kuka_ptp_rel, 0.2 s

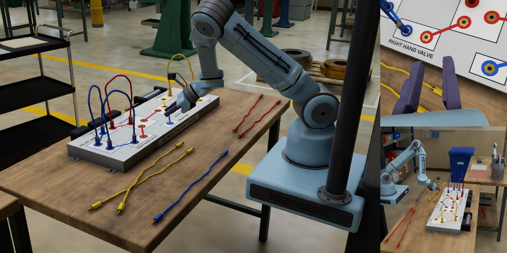R joints -33 47 -51 132 -30 -80 -118, 567 35 132, 69 39 -61, 50 -87 1, 26. Torso joints 569. Base. Camera -180 1164 685, 46 -79 -42, -86 -50 1

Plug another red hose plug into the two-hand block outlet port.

PTP_REL {A1 -1.62, A2 -1.05, A3 -1.94, A4 3.44, A5 1.53, A6 4.76, A7 1.01}
